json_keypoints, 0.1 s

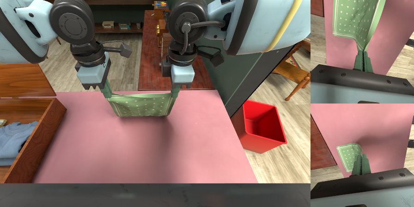R 463 -62 235, 0 1 -100, -100 -4 0, 2. L 461 153 235, 1 -1 -100, -100 -4 0, 2. Base. Head 0 52. Camera 184 0 537, 62 0 -79, 0 -100 0
{"right": {"points": [463.7, -63.4, 355.4, 474.4, -61.6, 235.4, 452.1, -62.5, 235.5]}, "left": {"points": [460.8, 154.1, 355.4, 450.3, 152.3, 235.3, 472.5, 153.1, 235.4]}, "base": [0.0, 0.0, 0.000], "head": [0.000, 0.908]}

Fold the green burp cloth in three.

{"right": {"points": [435.6, -65.8, 328.8, 442.4, -64.6, 208.6, 422.4, -65.5, 209.1]}, "left": {"points": [432.7, 153.3, 328.7, 420.3, 151.9, 208.9, 441.0, 152.7, 208.6]}, "base": [-0.1, 0.1, 0.000]}
